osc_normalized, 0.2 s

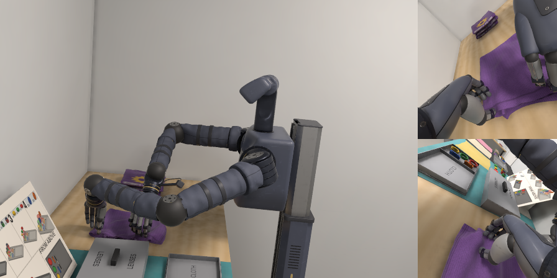R 437 134 831, 0 0 -100, 21 98 0, 27, tips 15 26 124, 21 68 125, 4 68 125, -13 68 122, -28 71 109. L 604 141 828, 0 0 -100, -18 98 0, 27, tips 15 -26 124, 21 -68 125, 4 -68 125, -13 -68 121, -27 -70 109. Base. Camera 228 1734 1536, 1 -98 -21, -100 -3 9

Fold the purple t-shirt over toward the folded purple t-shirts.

[-0.004, -0.004, -0.011, 0.000, 0.000, 0.000, 0.44, 0.000, 0.000, 0.000, 0.000, 0.000, 0.000, 0.000, 0.000, 0.000, 0.000, 0.000, 0.000, 0.000, 0.000, 0.000, 0.001, -0.001, -0.009, 0.000, 0.000, 0.000, 0.43, 0.000, 0.000, 0.000, 0.000, 0.006, 0.000, 0.000, 0.000, 0.000, 0.000, 0.000, 0.000, 0.000, 0.000, 0.000, 0.000, 0.000, 0.000]
